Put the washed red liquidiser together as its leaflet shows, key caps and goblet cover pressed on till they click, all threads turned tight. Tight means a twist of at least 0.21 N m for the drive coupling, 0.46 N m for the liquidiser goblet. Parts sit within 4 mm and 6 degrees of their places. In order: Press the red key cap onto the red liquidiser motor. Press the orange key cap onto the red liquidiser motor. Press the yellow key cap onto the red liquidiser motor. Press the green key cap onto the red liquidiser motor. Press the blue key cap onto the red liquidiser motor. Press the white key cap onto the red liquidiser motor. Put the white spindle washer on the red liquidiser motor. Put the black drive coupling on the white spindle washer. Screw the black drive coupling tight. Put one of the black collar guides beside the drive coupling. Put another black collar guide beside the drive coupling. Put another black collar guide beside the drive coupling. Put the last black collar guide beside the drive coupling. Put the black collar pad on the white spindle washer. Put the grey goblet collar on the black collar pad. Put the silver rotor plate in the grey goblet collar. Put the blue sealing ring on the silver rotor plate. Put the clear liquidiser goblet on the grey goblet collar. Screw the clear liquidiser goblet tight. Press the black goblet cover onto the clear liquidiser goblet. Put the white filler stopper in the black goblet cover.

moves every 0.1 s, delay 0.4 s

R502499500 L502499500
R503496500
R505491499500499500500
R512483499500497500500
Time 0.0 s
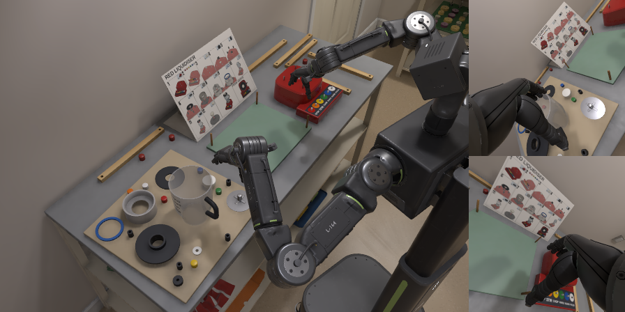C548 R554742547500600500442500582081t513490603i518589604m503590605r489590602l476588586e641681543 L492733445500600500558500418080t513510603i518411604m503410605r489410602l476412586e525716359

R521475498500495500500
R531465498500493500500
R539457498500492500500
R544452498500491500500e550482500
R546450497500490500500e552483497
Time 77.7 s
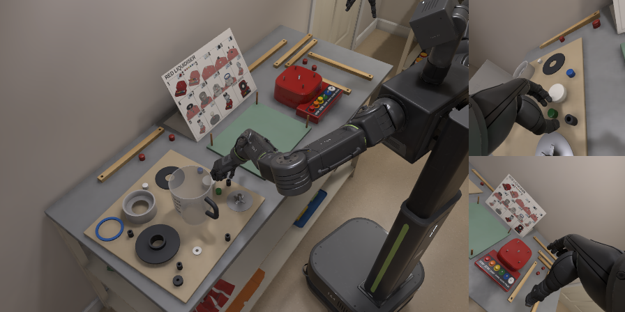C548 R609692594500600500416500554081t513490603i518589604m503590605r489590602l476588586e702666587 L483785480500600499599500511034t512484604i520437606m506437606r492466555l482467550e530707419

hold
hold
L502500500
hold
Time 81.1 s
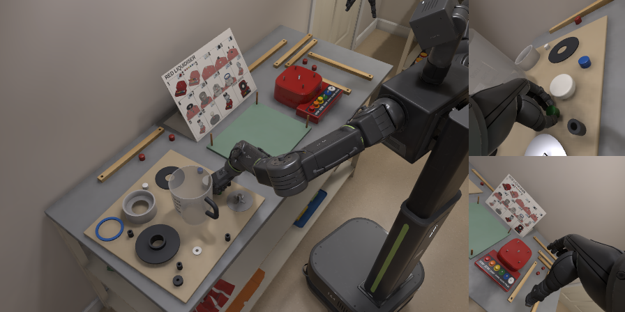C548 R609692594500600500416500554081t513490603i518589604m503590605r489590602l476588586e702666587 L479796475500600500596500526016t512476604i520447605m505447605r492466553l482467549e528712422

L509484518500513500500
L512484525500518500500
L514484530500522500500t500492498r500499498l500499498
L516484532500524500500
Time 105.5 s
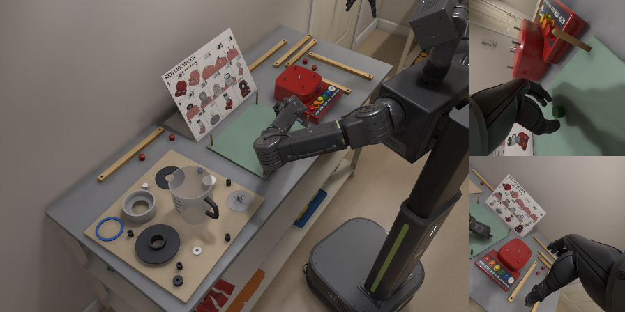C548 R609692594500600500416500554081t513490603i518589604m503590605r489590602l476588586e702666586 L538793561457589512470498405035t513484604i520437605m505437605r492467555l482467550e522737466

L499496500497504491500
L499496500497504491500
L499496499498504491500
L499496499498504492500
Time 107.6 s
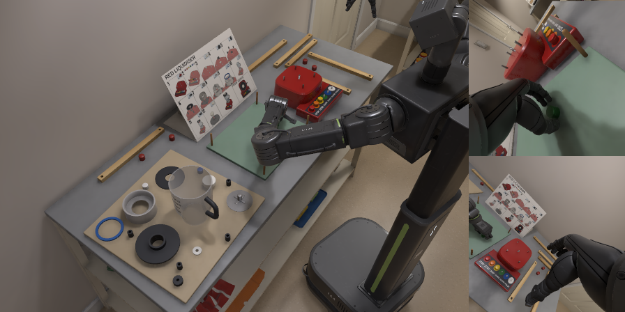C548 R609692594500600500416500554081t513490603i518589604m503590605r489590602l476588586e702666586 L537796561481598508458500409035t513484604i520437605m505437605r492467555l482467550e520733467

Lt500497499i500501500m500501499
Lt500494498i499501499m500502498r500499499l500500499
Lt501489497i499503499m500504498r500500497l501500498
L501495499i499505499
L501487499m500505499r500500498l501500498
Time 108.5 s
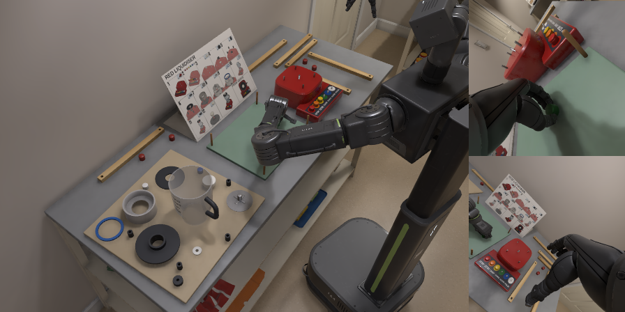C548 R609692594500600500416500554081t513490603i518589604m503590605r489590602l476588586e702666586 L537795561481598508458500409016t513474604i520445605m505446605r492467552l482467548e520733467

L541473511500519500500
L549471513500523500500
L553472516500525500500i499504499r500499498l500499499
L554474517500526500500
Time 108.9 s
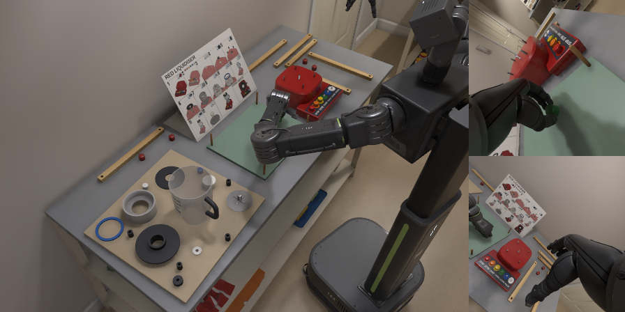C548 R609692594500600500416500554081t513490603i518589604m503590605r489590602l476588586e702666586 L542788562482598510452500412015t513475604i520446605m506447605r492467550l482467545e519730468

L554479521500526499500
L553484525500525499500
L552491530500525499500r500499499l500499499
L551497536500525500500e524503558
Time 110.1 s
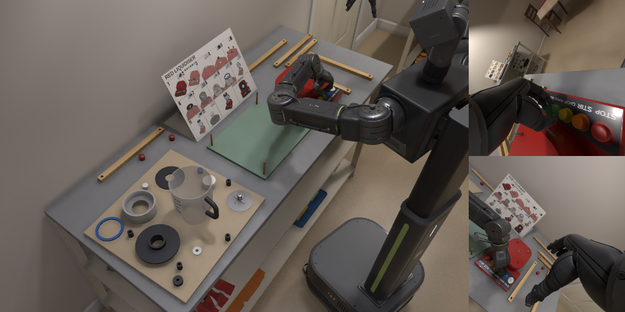C548 R609692594500600500416500554081t513490603i518589604m503590605r489590602l476588586e702666586 L586778590494598519404499472015t513475604i520446605m506447605r492465547l482465543e534729508

hold
hold
hold
L499504499
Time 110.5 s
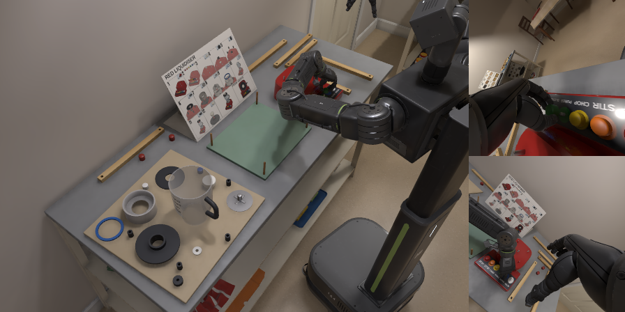C548 R609692594500600500416500554081t513490603i518589604m503590605r489590602l476588586e702666586 L591782596496598520402500482015t513475604i520446605m506447605r492465547l482465543e543732517

L498508499
L498510499
L499510498
L499509498
L500509498
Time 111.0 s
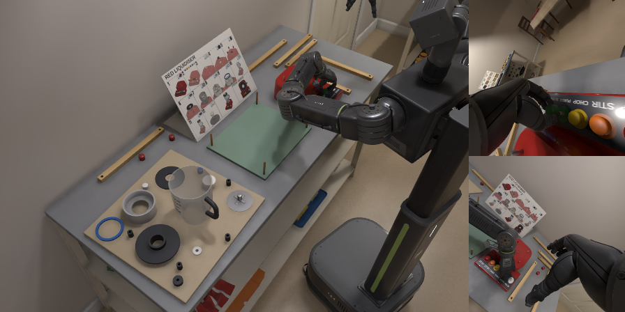C548 R609692594500600500416500554081t513490603i518589604m503590605r489590602l476588586e702666586 L590783596496598520402500482015t513475604i520446605m506447605r492465547l482465543e543733517

hold
hold
L500500499t502490497i499505498m499505499r499499500
hold
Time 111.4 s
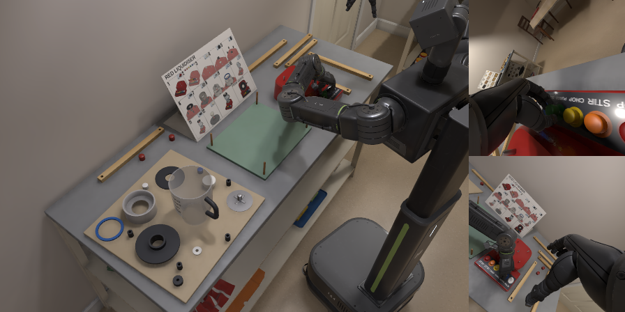C548 R609692594500600500416500554081t513490603i518589604m503590605r489590602l476588586e702666586 L590786596496598520402500482015t513475604i520446605m506447605r492465547l482465543e544734516

hold
hold
hold
hold
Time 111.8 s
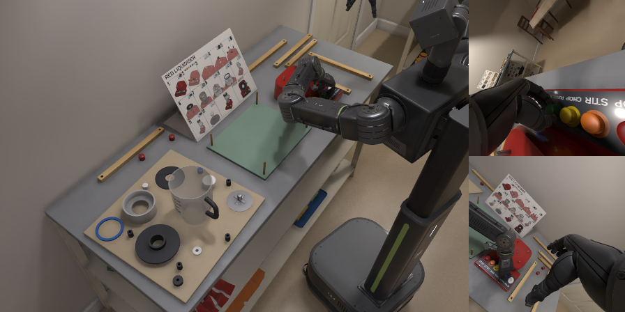C548 R609692594500600500416500554081t513490603i518589604m503590605r489590602l476588586e702666586 L590788596496598520402500482015t513475604i520446605m505447605r492465547l482465543e544735516

L500499498
hold
hold
L500501498t500488496i499506498m500505498
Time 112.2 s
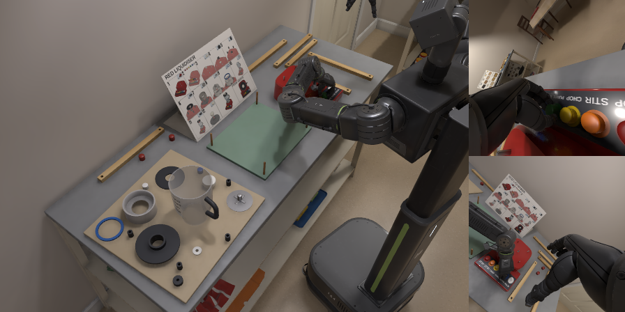C548 R609692594500600500416500554081t513490603i518589604m503590605r489590602l476588586e702666586 L590788596496598520402500482015t514475604i520446604m505447605r491464547l482465543e544735516

L500503498t500484495i499508498m500507497
L500507498t500483494
L500510498
Li499509497
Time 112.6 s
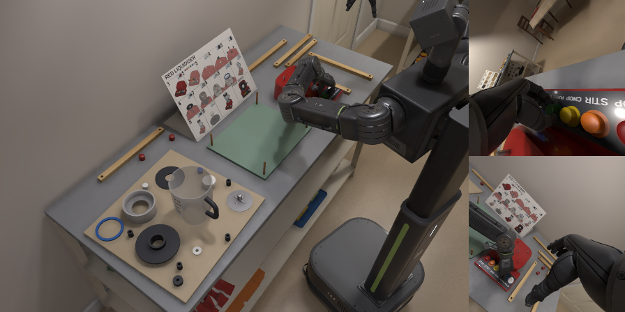C548 R609692594500600500416500554081t513490603i518589604m503590605r489590602l476588586e702666586 L590788596496598520402500482015t514475604i520446604m505447605r491464547l482465543e544735516

Lt503483495
Lm500508497
hold
L499502498
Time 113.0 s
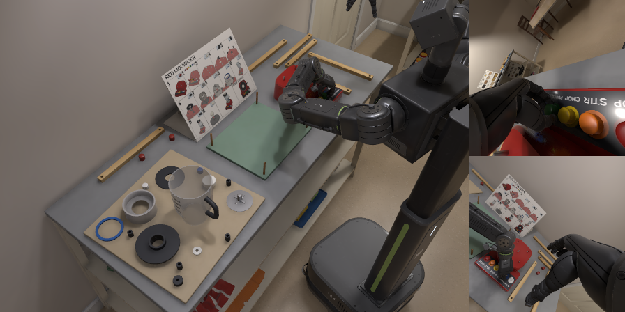C548 R609692594500600500416500554081t513490603i518589604m503590605r489590602l476588586e702666586 L590789596496598520402500482014t511474603i520447604m505447605r491464547l482465543e545736516

L499499498
L499496498
L499494498
hold
L500495498
hold
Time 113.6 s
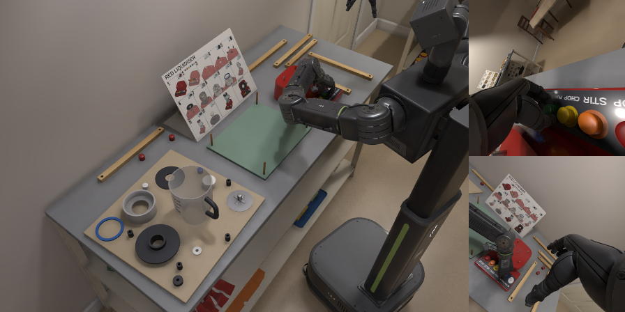C548 R609693594500600500416500554081t513490603i518589604m503590605r489590602l476588586e702666586 L590789596496598520402500482013t511474604i521447604m505448605r491464547l482465543e544736516

hold
hold
Lt502491498i499504499m500504499
Lt499500500i500501500m500501500
Lt500501500i500499500m500499500
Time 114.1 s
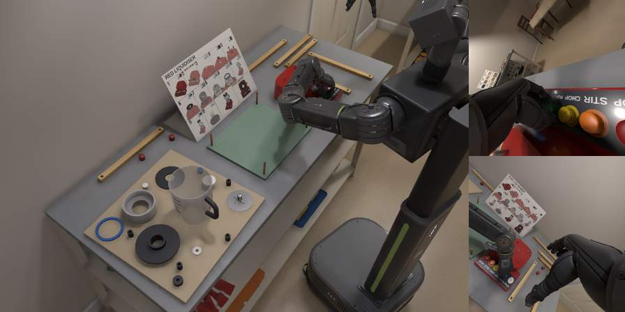C548 R609692594500600500416500554081t513490603i518589604m503590605r489590602l476588586e702666586 L590788596496598520402500482014t512474604i521447605m505447605r491464547l482465543e544736516

Lt500501500i500498500m500499500
Lt500501499m500498499
Lt500502500i500497500m500497500
Lt500503500m500497499
Lt500503500i500499500r500501501l500500501
Li499500500r500502503l500501503
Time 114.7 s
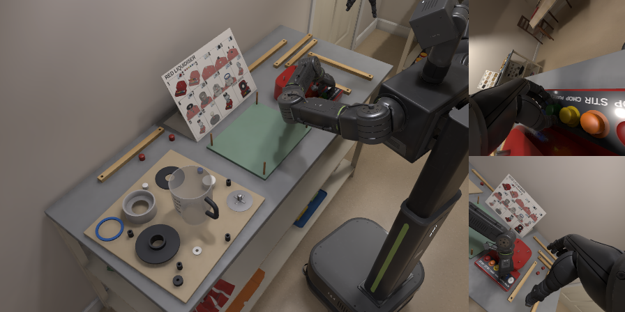C548 R609692594500600500416500554081t513490603i518589604m503590605r489590602l476588586e702666586 L590788596496598520402500482018t512476605i521445605m505445606r491464547l482465543e544736516

Li499500500r500501505l500501502
L500495498i499499500l501501504
L500486498r500500502l500500503e497491502
L500477498r500500502e494486501
L499471498
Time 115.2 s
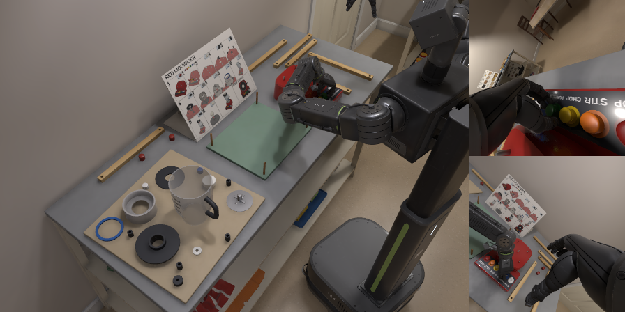C548 R609692594500600500416500554081t513490603i518589604m503590605r489590602l476588586e702666586 L590788596496598520402500482024t512479604i521443605m505442605r491466549l481466545e544736516

L493468494500497500500r500500502l501500501
L484469487500492500500
L472472477500487500500r500500502
L460476467500481499500l500501501
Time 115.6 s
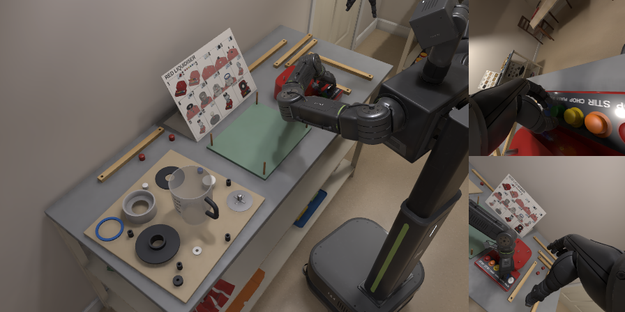C548 R609692594500600500416500554081t513490603i518589604m503590605r489590602l476588586e702666586 L590783596496598520402500482025t512479604i520442605m505442605r491466553l481466548e543733516

L451479460500478499500e460485448
L447483457500476499500
L445486456500475500500
L445490456499475500500
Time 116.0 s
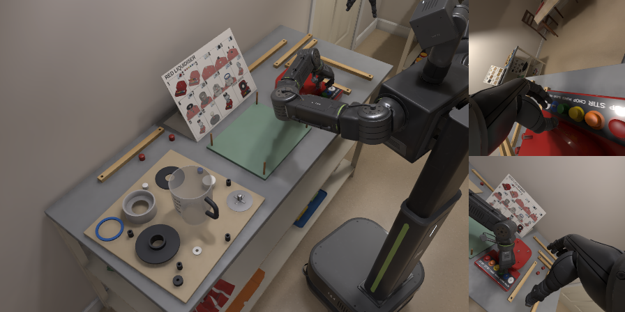C548 R609692594500600500416500554081t513490603i518589604m503590605r489590602l476588586e702666586 L583773591493598520404499470025t512479604i520442605m505442605r491466555l482466549e534728509

L444493457499474500500
L444497456499474500500
L443500456499474500500e488492440
L442503456500475500500e492490441
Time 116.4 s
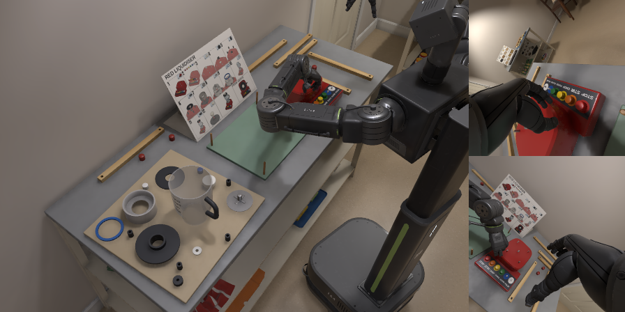C548 R609692594500600500416500554081t513490603i518589604m503590605r489590602l476588586e702666586 L565768577488598518416500446025t512479604i520442605m505442605r491466555l482467550e522723490

L442506456500475500500
L442508457500475500500
L442510456499475500500
L443511456499475500500
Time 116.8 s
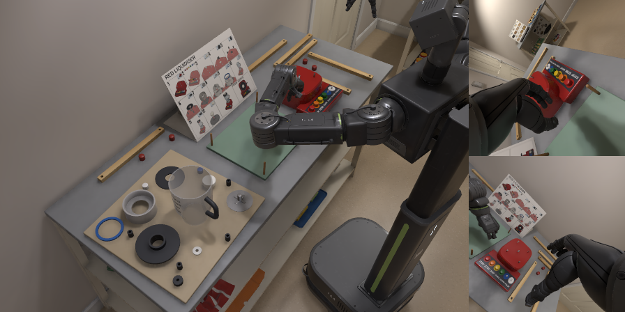C548 R609692594500600500416500554081t513490603i518589604m503590605r489590602l476588586e702666586 L546768564484598514435500424025t512479604i520442605m505442605r491466555l482467550e518721470

L443512456499475500500
L444513456500474500500
L443513456500474501500
L444513456500474501500
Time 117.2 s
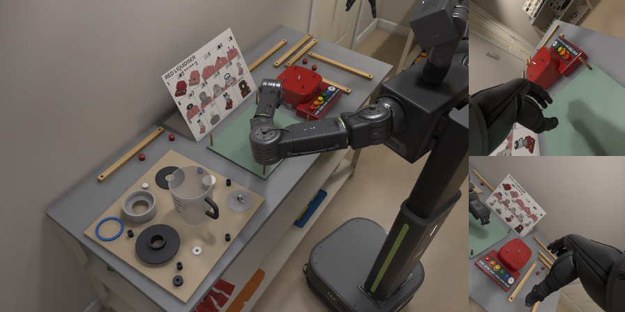C548 R609692594500600500416500554081t513490603i518589604m503590605r489590602l476588586e702666586 L527771550481598509458500409025t512479604i520442605m505442605r491466555l482467550e518719452

L444514456499475501500
L445513456500475501500
L446514456500475500500
L446513457500475501500
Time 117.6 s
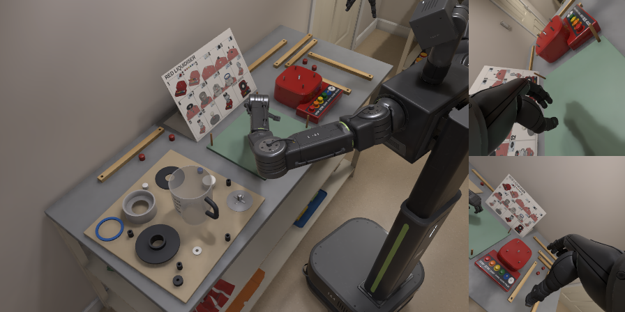C548 R609692594500600500416500554081t513490603i518589604m503590605r489590602l476588586e702666586 L511775538480598504482500402025t512479604i520442605m505442605r491466555l482467550e520717442

L447512457499474500500
L447512458499474501500
L450511460499476501500
L455510464500478501500
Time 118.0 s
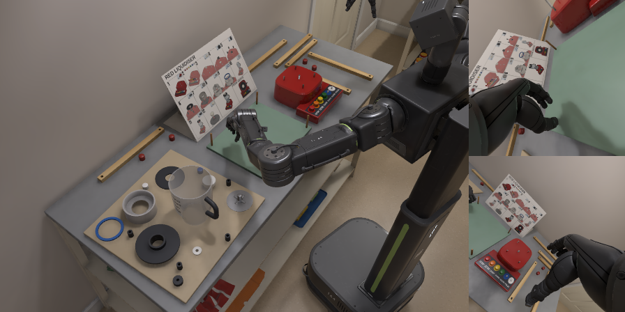C548 R609692594500600500416500554081t513490603i518589604m503590605r489590602l476588586e702666586 L490780522480598498514500401025t512479604i520442605m505442605r491466555l482467550e523715432

L464508471500482501500
L473505479500487501500
L483503486500491501500
L491501493
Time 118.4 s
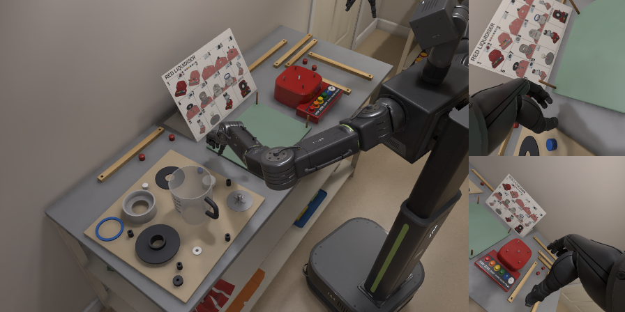C548 R608692594500600500416500554081t513490603i518589604m503590605r489590602l476588586e702666587 L474784509481598491540500408025t512479604i520442605m505442605r491466555l482467550e524715430

hold
hold
hold
hold
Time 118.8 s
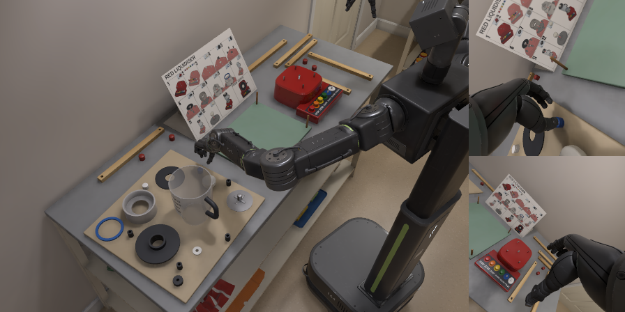C548 R608692594500600500416500554081t513490603i518589604m503590605r489590602l476588586e702666587 L466786503482598490551500414025t512479604i520442605m505442605r491466555l482467550e524715430

hold
L502499501
L503499501
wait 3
L498500498500499500500t501504500i500497500m500496500
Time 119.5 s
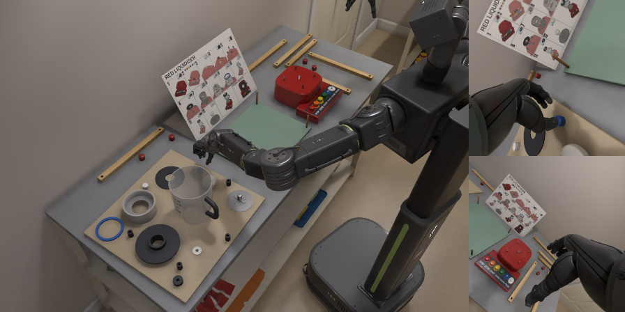C548 R608692594500600500416500554081t513490603i518589604m503590605r489590602l476588586e702666586 L466786503482598489552500414025t512479604i520442605m505442605r491466555l482467550e524715430

L494501495500497500500t501505500i500496500
L489502491500495500500t500504500
L487504488500493500500t500502500
L489507490500494500500
L493510493
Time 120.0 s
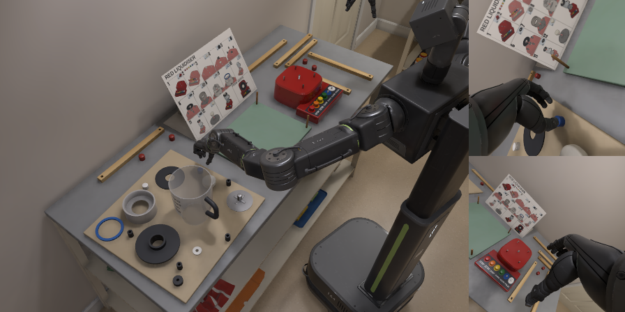C548 R609692594500600500416500554081t513490603i518589604m503590605r489590602l476588586e702666586 L466786503482598489552500415028t513481604i520440605m505440605r491466555l482467550e524715430

L498509497
hold
hold
hold
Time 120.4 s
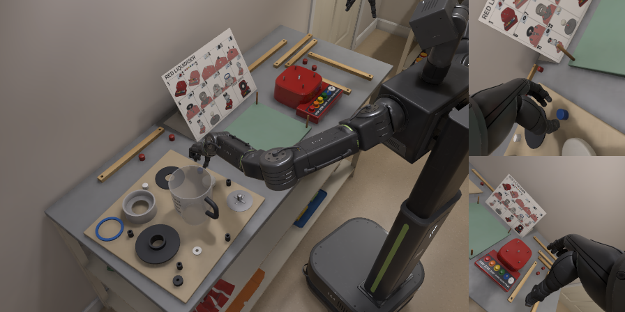C548 R608692594500600500416500554081t513490603i518589604m503590605r489590602l476588586e702666587 L462788500483598488557500418033t513484604i520438605m505438605r491466555l482467550e524716431

hold
L501505501e498499504
L500511501
L500516501
L500516500
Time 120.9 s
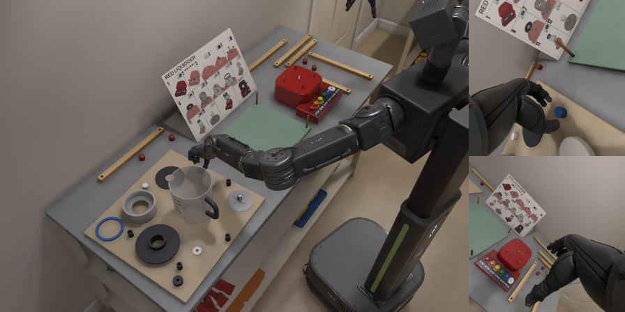C548 R608692594500600500416500554081t513490603i518589604m503590605r489590602l476588586e702666587 L461790500483598488558500419033t513484604i520438605m505438605r491466555l482467550e524717431

L501512500
hold
hold
hold
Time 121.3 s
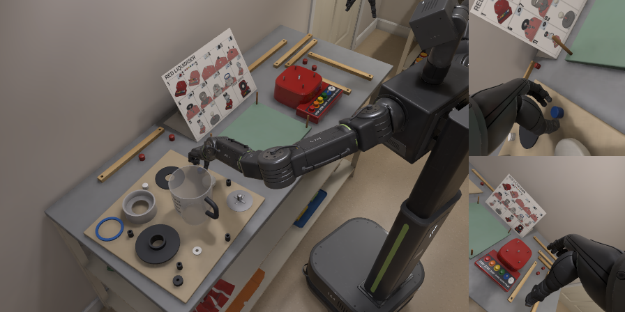C548 R608692594500600500416500554081t513490603i518589604m503590605r489590602l476588586e702666586 L461793500483598488558500418033t513484604i520438605m505438605r491466555l482467550e523717433

hold
Lt500494500i500505500m500505500
Lt500489500i500510500m500510500
Lt500489500i500511500m500511500
Lt500496500i500501500m500501500
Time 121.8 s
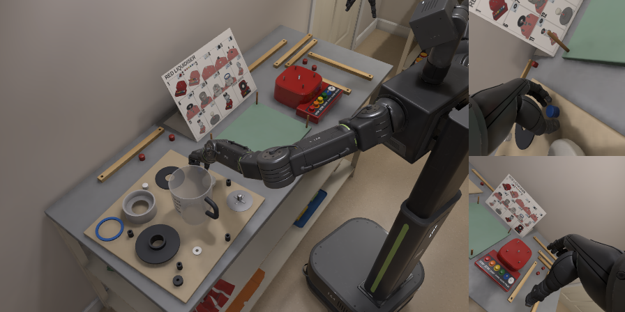C548 R609692594500600500416500554081t513490603i518589604m503590605r489590602l476588586e702666586 L461796500483598488558500419033t513484604i520438605m505438605r491466555l482467550e523718434

Lt501493498i499501499m500502499r500500498l501500498
Lt501489497i499503499m500503498
L501496500i499505499m500505498r500500498
L501492500i499506499m500507498r500500498l501500498
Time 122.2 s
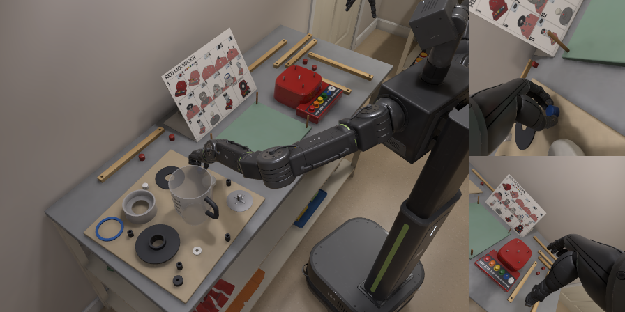C548 R608692594500600500416500554081t513490603i518589604m503590605r489590602l476588586e702666586 L461796500483598488558500418017t513476605i520446605m505446605r491466555l482467550e523718434

L501486500t500491497i499507498r500500498
L501483499t500490497r500500498l500500498
L501484499r500500498l500500498
hold
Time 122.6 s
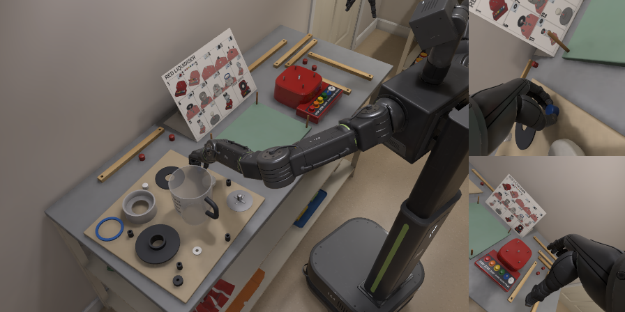C548 R608692594500600500416500554081t513490603i518589604m503590605r489590602l476588586e702666586 L461796500483598488558500418016t513474604i520445605m505445605r491466553l482467548e523718434

Li500505499r500500498l500499498
hold
Lr500499498
hold
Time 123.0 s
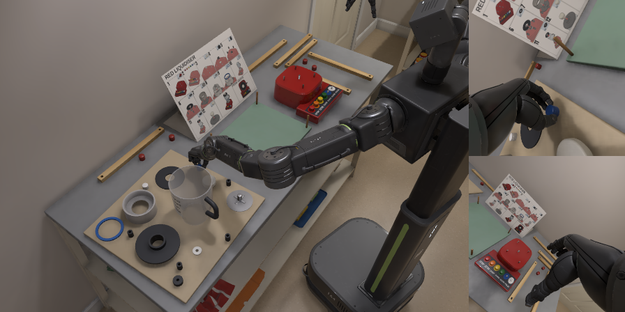C548 R609692594500600500416500554081t513490603i518589604m503590605r489590602l476588586e702666586 L461791500483598488558500419015t513474604i519446605m505446605r492466551l482467545e523717433

L502498500
L506495502500501500500
L511491506500503500500r500499499l500499499
L524488513500508500500
L537486521500514500500
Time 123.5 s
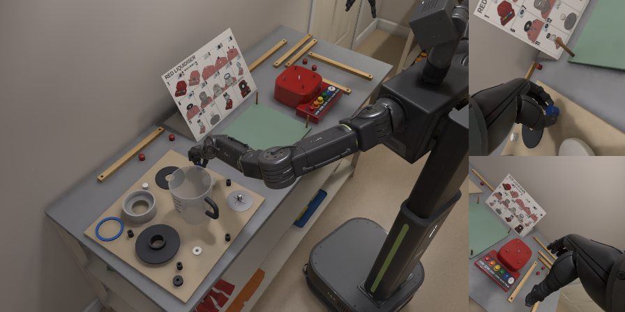C548 R608692594500600500416500554081t513490603i518589604m503590605r489590602l476588586e702666586 L461790500483598488558500418015t513474604i520446605m505446605r492465548l482466544e523717432

L550485528500519500500
L559484533500522500500
L564483536500523500500
L566483536500524499500
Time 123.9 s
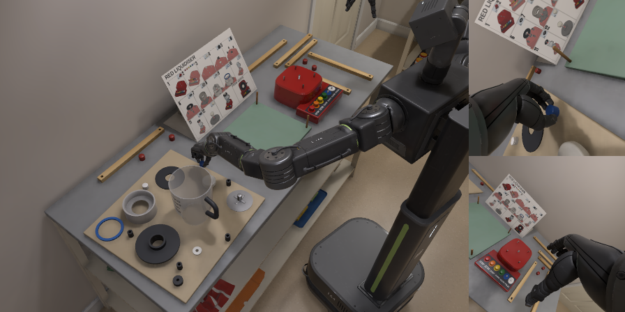C548 R608692594500600500416500554081t513490603i518589604m503590605r489590602l476588586e702666586 L465788502482598489554500416015t513474604i520446605m505446605r492465548l482465543e524716431

L566484537500524499500
L566484537500525499500
L566485537500525499500
L566485537500525499500
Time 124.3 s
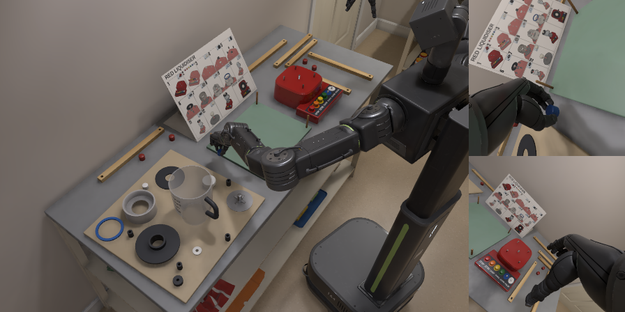C548 R609692594500600500416500554081t513490603i518589604m503590605r489590602l476588586e702666586 L485782514479598493530500405015t513474604i520447605m505446605r492465548l482465543e525714429

L566485537500525499500e491505521
L566485537500525499500e489504527
L565486537500525500500
L565487538500525500500
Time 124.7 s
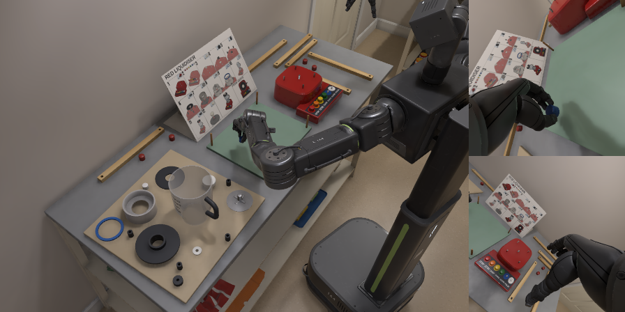C548 R609692594500600500416500554081t513490603i518589604m503590605r489590602l476588586e702666586 L503778525479598498507499400015t513474604i520447605m505446605r492465548l482465543e524715431

L565489539501524500500
L564490539500524499500
L564492540500524499500
L563492541500525499500
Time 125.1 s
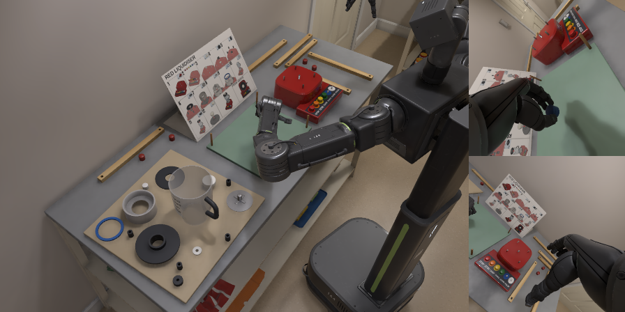C548 R609692594500600500416500554081t513490603i518589604m503590605r489590602l476588586e702666586 L527773538479598504476499403015t513474604i520447605m505446605r492465548l482465543e520717441

L562494543501525499500
L561496544501524499500
L559499546501524500500e509508569
L557502549501524500500e514506571
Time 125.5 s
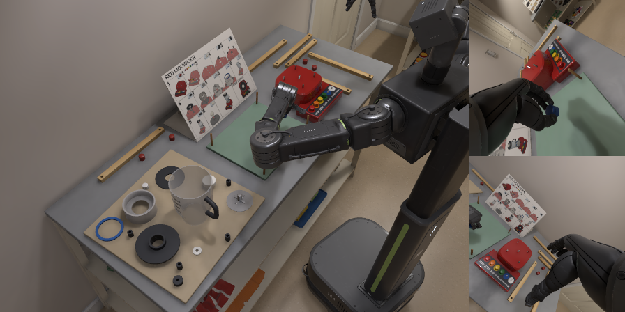C548 R609692594500600500416500554081t513490603i518589604m503590605r489590602l476588586e702666586 L547771551481598509451499413015t513474604i520447605m505446605r492465548l482465543e517721458

L554504551501524500500
L551507554500524500500
L548509556500523500500
L545512557501523500500
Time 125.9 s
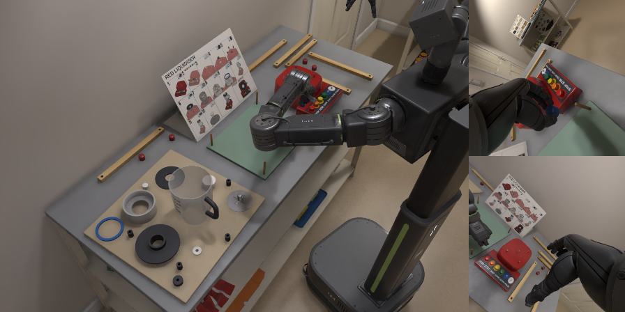C548 R609692594500600500416500554081t513490603i518589604m503590605r489590602l476588586e702666586 L564770564485598514432499427015t513474604i520447605m505446605r492465548l482465543e518723474

L543513557501522499500
L540514555502521499500
L534513546501518500500
L526513536501514500500
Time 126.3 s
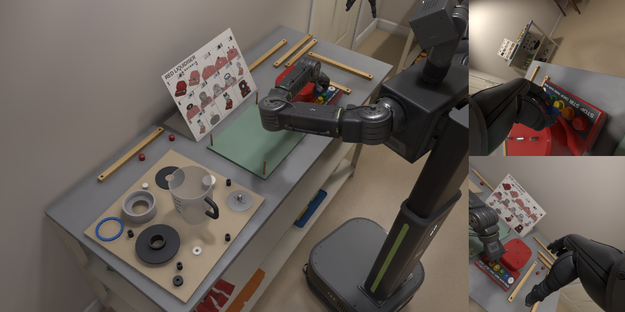C548 R609692594500600500416500554081t513490603i518589604m503590605r489590602l476588586e702666586 L580773582489598516415499447015t513474604i520447605m505446605r492465548l482465543e526726497

L515514521t502489497r500499499
L507516510
L501513502
hold
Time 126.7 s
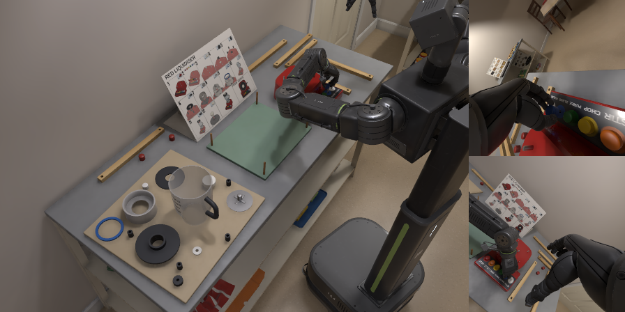C548 R609692594500600500416500554081t513490603i518589604m503590605r489590602l476588586e702666586 L594778600494598519405500470015t513474604i520447605m505446605r492465548l482465543e545730520

L499502498501500500500
hold
hold
hold
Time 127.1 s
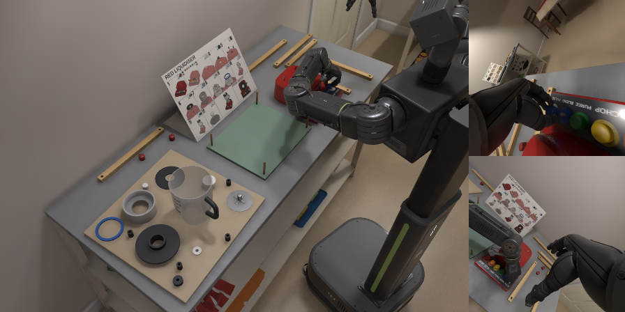C548 R609692594500600500416500554081t513490603i518589604m503590605r489590602l476588586e702666586 L596782603495598519404500473015t513474604i520447605m505446605r492464547l482465543e549732522

hold
hold
L498500497
hold
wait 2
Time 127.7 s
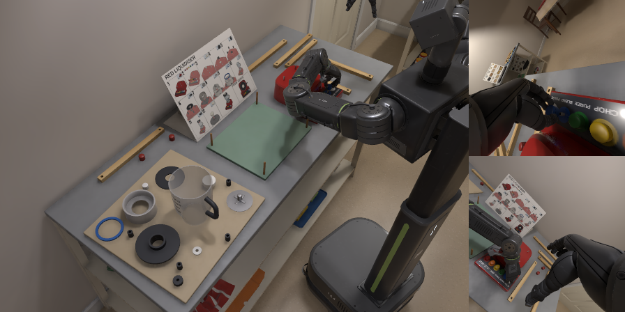C548 R609692594500600500416500554081t513490603i518589604m503590605r489590602l476588586e702666586 L596782603495598520404500473015t514474604i520447605m505446605r492464547l482465543e549733522

Lt500490497
hold
hold
L500504498
L499509498e502502501
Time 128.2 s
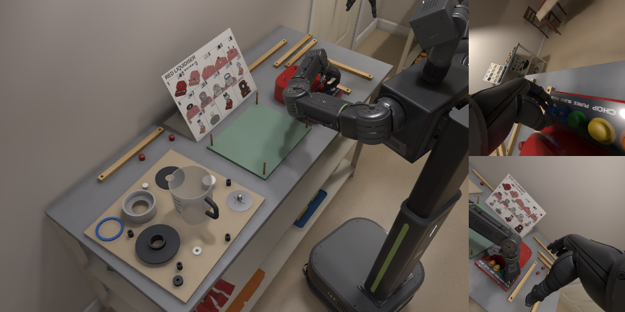C548 R609692594500600500416500554081t513490603i518589604m503590605r489590602l476588586e702666586 L596782603495598520404500473015t514474604i520447605m505446605r492464547l482465543e549733521

L500513498
L500513499
L500509499
hold
